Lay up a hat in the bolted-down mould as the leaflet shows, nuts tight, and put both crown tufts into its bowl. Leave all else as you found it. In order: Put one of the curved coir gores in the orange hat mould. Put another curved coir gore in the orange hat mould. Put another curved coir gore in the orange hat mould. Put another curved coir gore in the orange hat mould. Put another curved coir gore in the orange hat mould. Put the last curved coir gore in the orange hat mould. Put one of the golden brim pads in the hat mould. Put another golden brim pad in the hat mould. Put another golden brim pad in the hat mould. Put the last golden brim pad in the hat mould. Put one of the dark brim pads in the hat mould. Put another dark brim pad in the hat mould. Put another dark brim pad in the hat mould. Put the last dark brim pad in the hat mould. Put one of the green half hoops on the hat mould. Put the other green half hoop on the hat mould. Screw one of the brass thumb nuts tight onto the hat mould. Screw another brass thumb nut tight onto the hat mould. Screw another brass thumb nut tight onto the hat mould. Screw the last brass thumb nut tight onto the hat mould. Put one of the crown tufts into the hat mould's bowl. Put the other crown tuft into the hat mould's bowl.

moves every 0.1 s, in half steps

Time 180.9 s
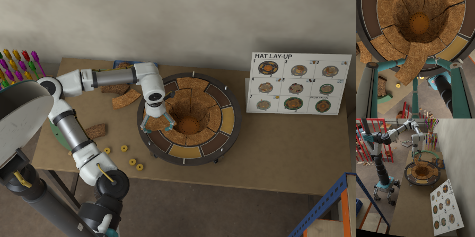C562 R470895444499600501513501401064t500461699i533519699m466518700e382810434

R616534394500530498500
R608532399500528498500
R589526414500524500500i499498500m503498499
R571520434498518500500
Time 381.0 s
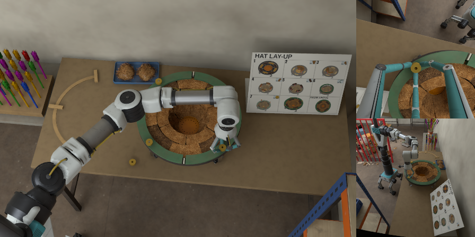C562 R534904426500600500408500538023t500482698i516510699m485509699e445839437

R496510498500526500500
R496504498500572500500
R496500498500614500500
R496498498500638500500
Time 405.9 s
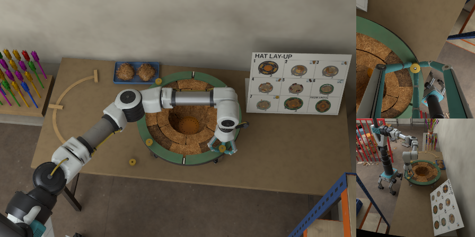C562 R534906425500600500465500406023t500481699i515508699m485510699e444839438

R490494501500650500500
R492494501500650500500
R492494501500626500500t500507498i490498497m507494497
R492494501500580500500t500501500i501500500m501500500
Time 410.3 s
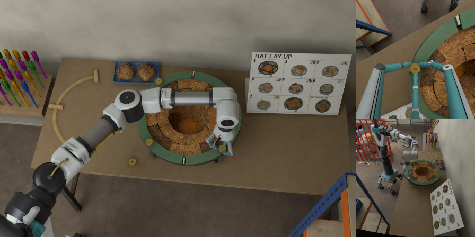C562 R533906426500600499454500589024t500481698i514508697m482510699e444840438

R496496498500570500500
R496496498500610498500
R496496498500632498500i492499498m509492496
R496496498500638498500
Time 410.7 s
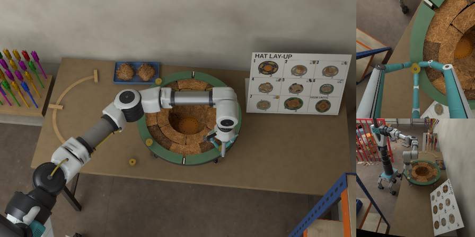C562 R533906426500600500514500599024t500482698i514507698m483512699e444840438

R496496498500642500500i491498498m510489496
R498496498500642500500t500507498i489497497m512488495
R498496496500642500500t500508498i487495496m514487495
R496496496500642500500t500509497i486495495m514486494
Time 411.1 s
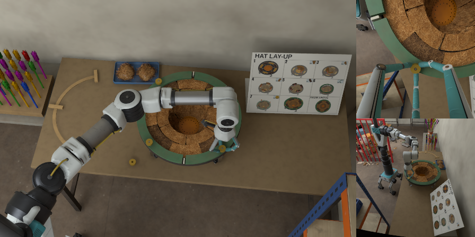C562 R533906426500600500583500556023t500483698i514508698m483512699e444840438

R496496494500642500500
R496496494500642500500
R496496494498642500500t500507498i485495495m514485494
R496496494498618500500
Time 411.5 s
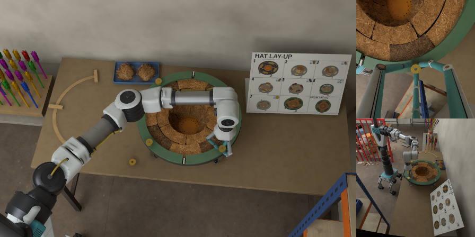C562 R533906426500600500597500477023t500483698i515508698m484512699e444840438

R494496495498574500500
Ri484496495m513485494
hold
hold
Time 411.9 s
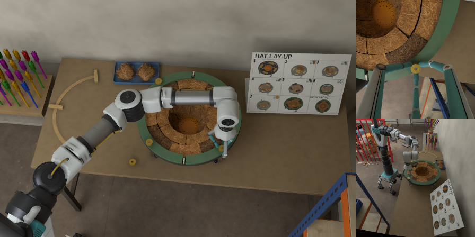C562 R534906426500600499590500456023t500483698i515508698m484511699e444840438

R493496493500500500500
Rt500510497i479495493m515483493
R494496495t500517494i471490488m523478488
R494496495500506500500t500518493i470490487m525478487
R494496495500542500500i470490487m525478487
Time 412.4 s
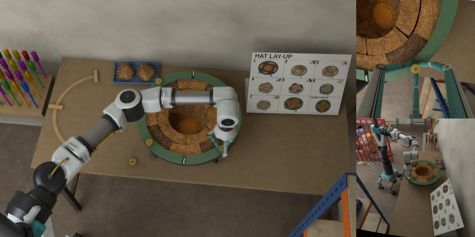C562 R534906426500600500588500453022t500484697i514508697m484511698e444840438

R494494495500582500500t500518494
R494494495500612500500i470490487m525477487
R494494495500620500500
R494496495500608500500
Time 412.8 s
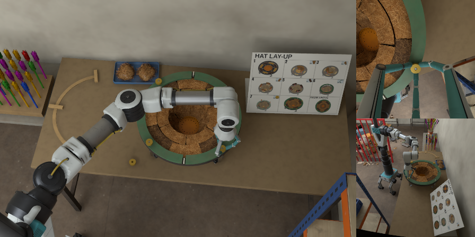C562 R534906426500600500545500411022t500484698i515508697m484511698e444839438

R494496495500592500500
R494494495500578500500i469491487
R494494495498572500500
R494494495498572500500i468493487
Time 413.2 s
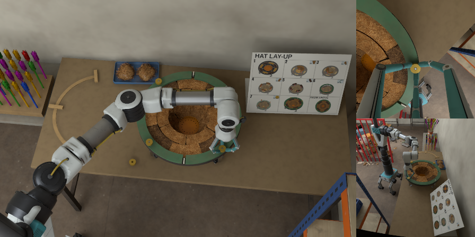C562 R534906426500600500500500400022t500483698i515506697m485511698e444839438

R494494495500572500500
R494494495500572500500
R494494495500568500500i467496487m522475487
R494494495500548500500
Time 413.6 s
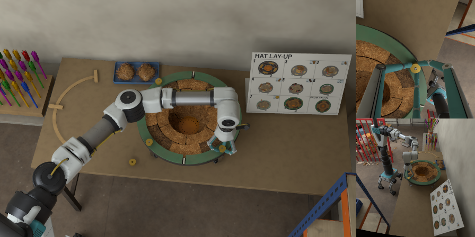C562 R534906426500600500461500408021t500483698i516504697m487512698e445840437

R494494497500526500500i465499487m520473487
Ri465501487m519472487
R494494497
Rt501519494i464502487m519470487
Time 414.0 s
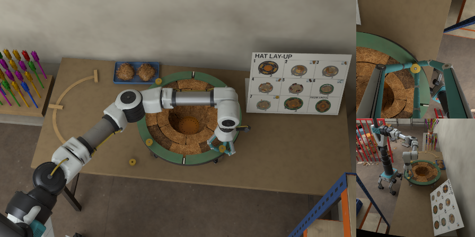C562 R534906426500600500455500411021t500483698i516504697m487512698e445840437

hold
R494494497500512500500t501519494i464503487m519469487
R496494494500530500500
R497494492500544500500t501519493i464504487m518468486
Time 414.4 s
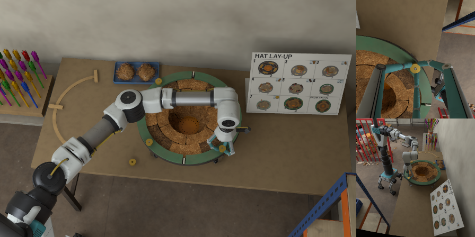C562 R534906426500600500447500415021t500483698i515503697m486512698e445840437

R495494492498552500500
R495494492498556500500t501519493m517467486
R494494495498558500500
R494494495500548500500t501520493i466506488m517466486
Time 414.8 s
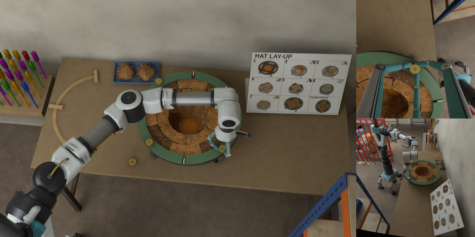C562 R534906425499600499424499435021t500482698i514502697m486513698e445840437

R494494495500532500500
hold
Rt501519493i472509490
hold
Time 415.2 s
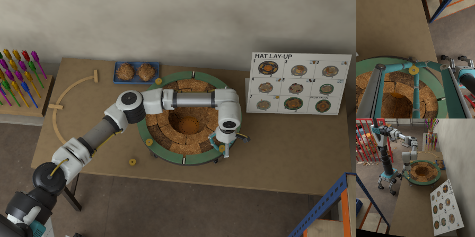C562 R534906424499600499418499443019t500483698i510500696m483513698e445840437

hold
Rt500510497i488501496m513487495
Rt500500501i500499500m500500501
Rt500499500i501501500m499500500
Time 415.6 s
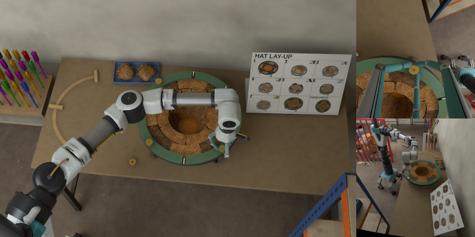C562 R534906424499600499417499444023t500481699i513498697m484514699e445840437

Rt500499500i500502500m497500500
Rt500499499i500503499
Rt500499500i500503500m497501500
Rt500493500i509511501m495502500
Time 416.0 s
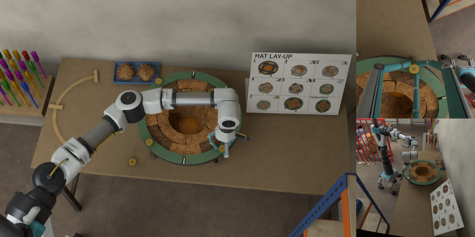C562 R534905424499600499417499444028t500478698i515501697m480515699e445840437

Rt500491501i511514503m496500501
Ri510512503m497499501
Rt500499501i503505502
Rm499500500
hold
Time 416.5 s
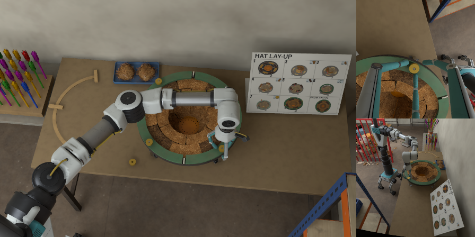C562 R534905425499600499418499443044t500472700i525514700m476514700e445840437

R496496498
R496494498
R496484498
R498468498
R498448498
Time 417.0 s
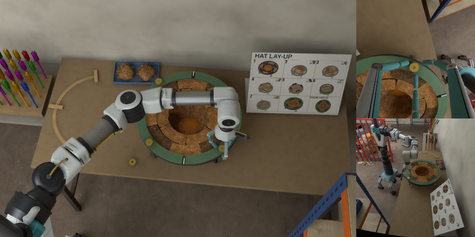C562 R534903425499600499418499443044t500472700i525514700m476514700e445839437

R498430498
R496426498
R496434498
R496454500
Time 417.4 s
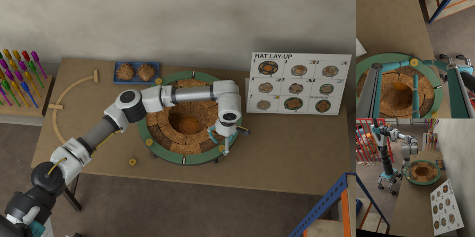C562 R534891425500600499418499443044t500472700i525514700m476514700e446837436

hold
hold
R498494498
hold
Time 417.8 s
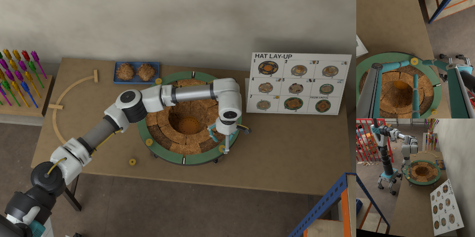C562 R534890425499600499418499443044t500472700i525514700m476514700e447837436

hold
hold
B495499502
B487498505
B477497509
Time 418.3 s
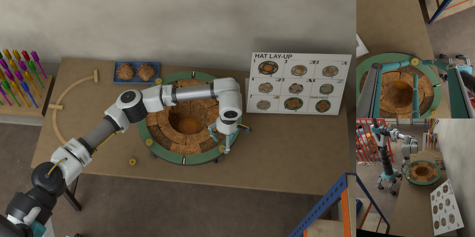C562 R535889425500600499418499443044t500472700i525514700m476514700e448837435

B468495513
B459494516
B452493519
B446491522
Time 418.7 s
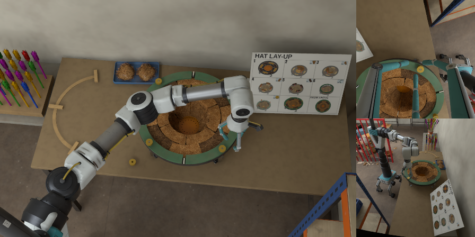C562 R546889427500600499421499439044t500472700i525514700m476514700e459837434

R498498498 B440490524
B436490525
B433490526
B432489527
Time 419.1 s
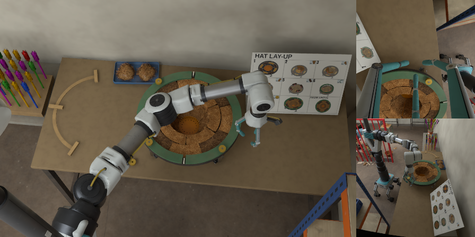C562 R563890433499600499426499433044t500472700i525514700m476514700e476837432

B432489527
B433489527
B436489526
B440490524
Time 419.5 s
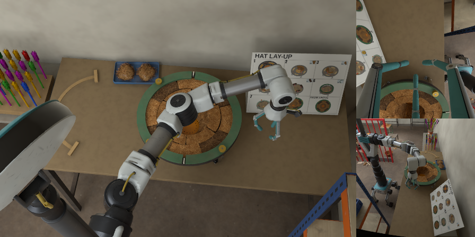C562 R581890440499600499431499427044t500472700i525514700m476514700e494837432

B445491522
B451493519
B458494516
B466495513
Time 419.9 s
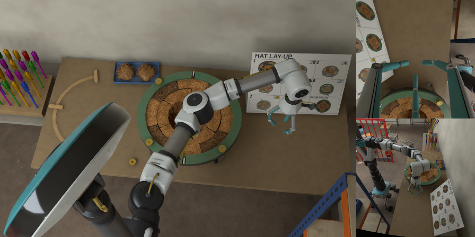C562 R595890446499600499436499424044t500472700i525514700m476514700e508837433

B475496510
B485498506
hold
hold
